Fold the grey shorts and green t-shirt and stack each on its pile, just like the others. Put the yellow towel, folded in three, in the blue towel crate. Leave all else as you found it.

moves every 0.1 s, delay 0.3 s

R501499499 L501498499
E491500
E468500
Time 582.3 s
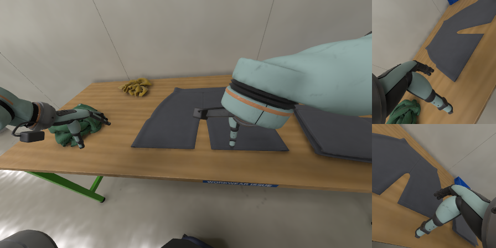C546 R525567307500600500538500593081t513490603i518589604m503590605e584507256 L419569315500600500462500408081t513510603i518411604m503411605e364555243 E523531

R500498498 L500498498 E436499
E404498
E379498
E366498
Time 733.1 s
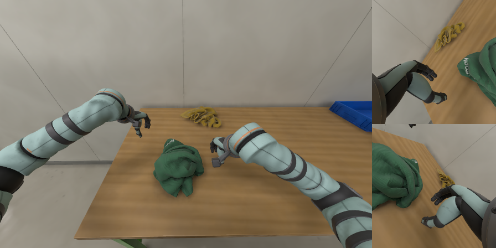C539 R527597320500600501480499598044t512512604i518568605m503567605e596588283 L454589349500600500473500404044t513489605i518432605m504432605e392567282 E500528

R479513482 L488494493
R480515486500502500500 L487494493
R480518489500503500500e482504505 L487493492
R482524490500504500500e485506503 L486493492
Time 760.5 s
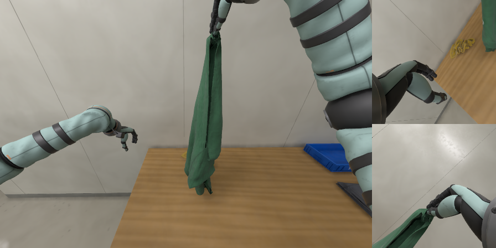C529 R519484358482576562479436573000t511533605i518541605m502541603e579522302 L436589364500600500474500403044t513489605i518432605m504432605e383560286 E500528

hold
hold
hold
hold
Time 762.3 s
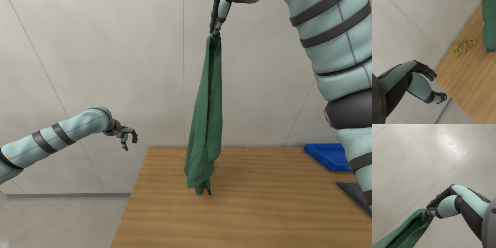C529 R519484358483577562479436574000t511533605i518541605m502541603e579522301 L436590364502600500475501403046t513490605i518431605m504431605e383560285 E500528

R499497498502504501500 L501511497504496491500
R499497498502505500500 L501512496504496490500
R499498498502505500500 L501514496504496490500
R498497498503506500500 L501515496505494489500
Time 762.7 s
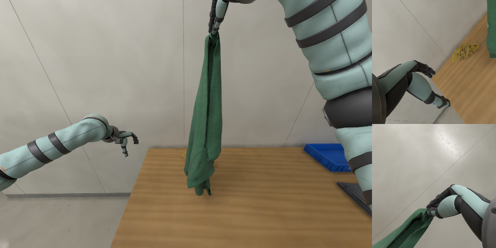C529 R518484358486575565484434573000t511533605i518541605m502541603e578521302 L436594364512599506480508402069t513501605i518420605m504420605e380564281 E500528

R498497498503507500500 L502516495506494488500
R498498498503507500500 L503516495506494487500
R497498498503506500500 L503517495506494487500
R498497498503507501500 L503517494506494487500
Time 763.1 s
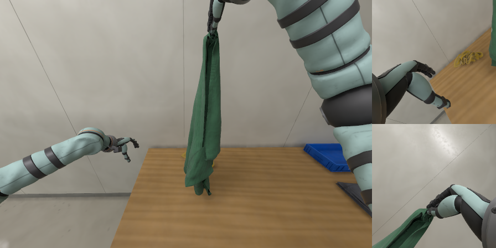C529 R517483359490573568489432572000t511533605i518541605m502541603e576520302 L437600363525596513488516402070t513502605i518420605m504419605e377571276 E500528

R499497498503507501500 L504517494506494486500
R498498498503507500500 L505516494506493486500
R498498498504507500500 L505516493506493487500
R499498499504507500500 L505515493506494487500
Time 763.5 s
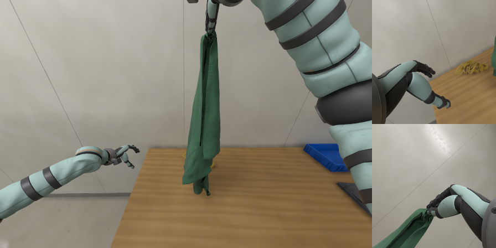C529 R516483359499570572498428570000t511534605i518541605m502541603e573518302 L439609362544586526503527404070t513502605i518420605m504419605e376581269 E500528

R499499498503507500500 L505515494506494486500
R499499498502506500500 L505514494505495486500
R499498498502506500500 L506514493505496486500
R499498498502505500500 L506514493505496485500
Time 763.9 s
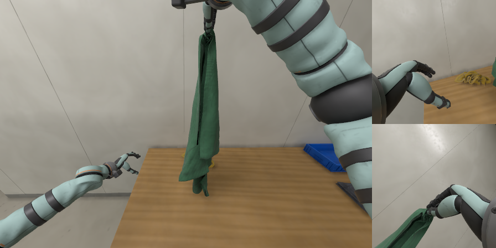C529 R515483359506566575505425566000t511534605i518541605m502541603e569517302 L441616360557573538519533408070t513502605i518419605m504419605e379597260 E500528

R499498499502505499500 L506514493505496485500
R499499499502505499500 L508514492505497485500
R499499498502505500500 L508514492505497485500
R499498498502505500500 L509513491505497485500
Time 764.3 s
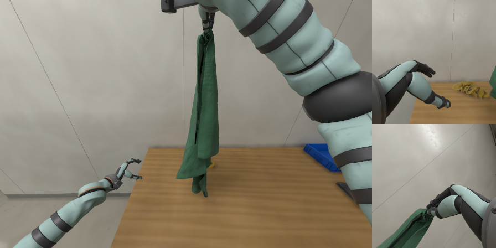C529 R514483359513564576511423563000t511534605i518541605m502541603e566517302 L443623358569555547533534412070t513502605i518419605m504419605e387612251 E500528

R499498499502505499500 L509513491505497485500
R499499499502505499500 L510513491504497485500
R500499498502505500500 L511513490504497485500
R500498498502504500500 L511512490505497485500
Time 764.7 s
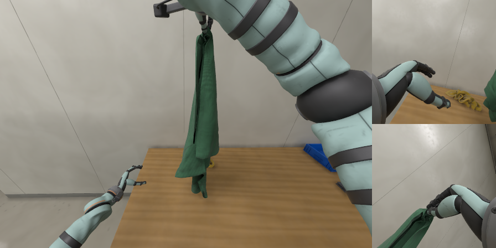C529 R513483359520561576515421560000t511534605i518541605m502541603e562516302 L446629355577534554545531416070t513502605i518419605m504419605e398623243 E500528

R499498498502504499500 L512512490505497485500
R499499499502505499500 L513512489504497485500
R500499499502505500500 L513511489504497485500
R499499498502505500500 L513510490505497486500
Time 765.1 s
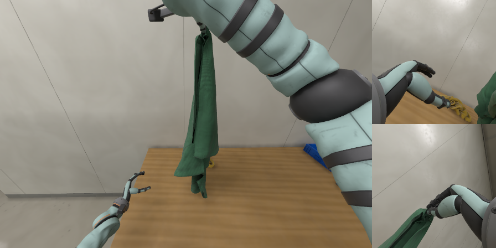C529 R512483360526559576518419556000t511534605i518542605m502541603e559516302 L450634351580512559555525420070t513502605i518420605m504419605e409630237 E500528

R499498498502505499500 L512510490504497486500
R500498499502504499500 L512509490504498487500
R500499499502504500500 L512507490504498489500
R500499498501504500500 L511506491503498489500
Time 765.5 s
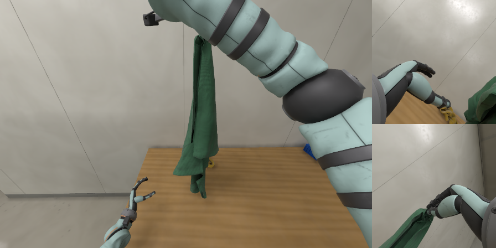C529 R511483360532557576521418553000t511534605i518542605m502541603e555516302 L455639347577489563564517425070t513502605i518419605m504419605e419633234 E500528

R500498498501503499500 L510506492503498490500
R500498498502502499500 L510505492503498491500
R500498499501503500500 L509504493502498492500
R500499499 L508503494502499493500
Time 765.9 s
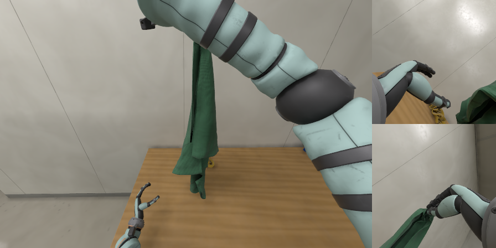C529 R511483360537555575524417550000t511534605i518542605m502541603e552516302 L460643343571472564569508428070t513502605i518420605m504419605e427635233 E500528

R500499498501502500500 L507502494502499494500
L504501496
hold
hold
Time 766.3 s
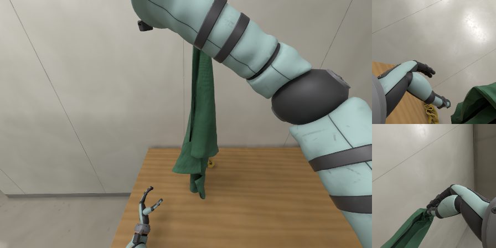C529 R510483360540554574525416548000t511534605i518542605m502541603e550516302 L463645341565460565571502430070t513502605i518420605m504419605e432636234 E500528

hold
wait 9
L505497502
L510496506
L513495509
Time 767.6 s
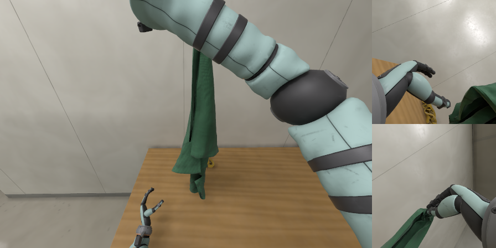C529 R510483360541553574526415547000t511534605i518542605m502541603e549516302 L464646340563458565572500430070t513502605i518420605m504419605e433636234 E500528

L516493511500500499500
L518492512
L519490513
L519489514
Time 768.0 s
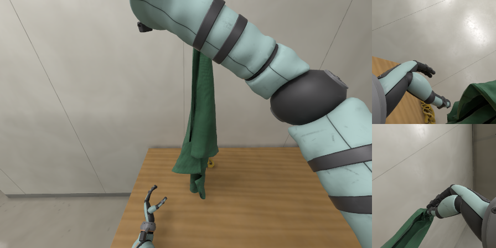C529 R510483360541553574526415547000t511534605i518542605m502541603e549516302 L468645343563458565572501430070t513502605i518420605m504419605e436636237 E500528

L518489514
L517489513
L516487513e509496515
L516486513e505496516
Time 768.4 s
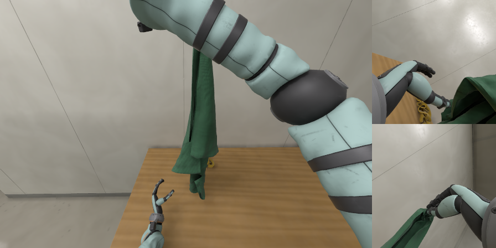C529 R510483360541553574526415547000t511534605i518542605m502541603e549516302 L477641350563457565572500430070t513502605i518420605m504419605e442636242 E500528

L515486513e504496517
L515485513e505496516
L514484513e505496515
L512484511e503496514
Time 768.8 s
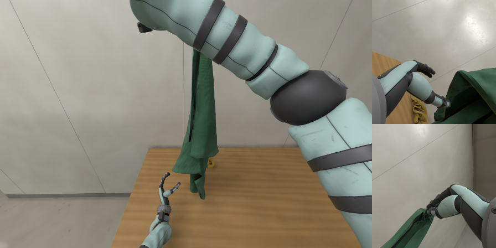C529 R510483360541553574526415547000t511534605i518542605m502541603e549516302 L484636356563457565572500430070t513502605i518420605m504419605e446634249 E500528

L511485509e502496513
L509486507e502496511
L506489505e502497508
L503493502e501498505
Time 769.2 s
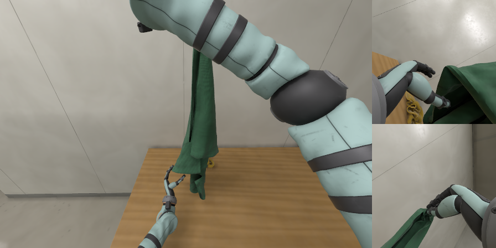C529 R510483360541553574526415547000t511534605i518542605m502541603e549516302 L490629362563458565572500430070t513502605i518419605m504419605e448633255 E500528

hold
hold
hold
hold
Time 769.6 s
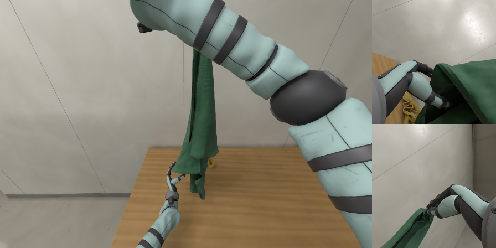C529 R510483360541553574526415547000t511534605i518542605m502541603e549516302 L492626364563458565572500430070t513502605i518420605m504419605e448631258 E500528

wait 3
Lt500496500i500504500m500505500
hold
Lt500496500i500504500m500505500
Lt500496500i500504500m500505500
Lt500496500i500504500m500505500
Lt500496500i500504500m500505500
